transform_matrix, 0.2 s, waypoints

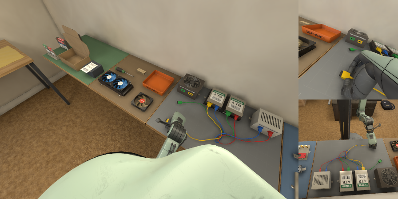R 265 -392 -2, 30 1 -95, 17 -98 4, 9, tips 23 35 128, 25 73 131, 8 53 87, -13 48 77. Base. Head -42 54. Camera 84 -48 743, 44 -39 -80, -66 -75 0
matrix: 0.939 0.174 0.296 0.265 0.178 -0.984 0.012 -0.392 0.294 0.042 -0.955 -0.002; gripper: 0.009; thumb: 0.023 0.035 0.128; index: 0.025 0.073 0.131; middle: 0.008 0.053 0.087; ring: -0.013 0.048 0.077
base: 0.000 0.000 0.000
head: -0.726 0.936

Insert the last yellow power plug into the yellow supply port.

matrix: 0.942 0.160 0.295 0.265 0.165 -0.986 0.008 -0.392 0.293 0.041 -0.955 0.018; gripper: 0.000; thumb: 0.024 0.049 0.122; index: 0.027 0.056 0.122; middle: 0.008 0.053 0.080; ring: -0.013 0.048 0.074
head: -0.714 0.936
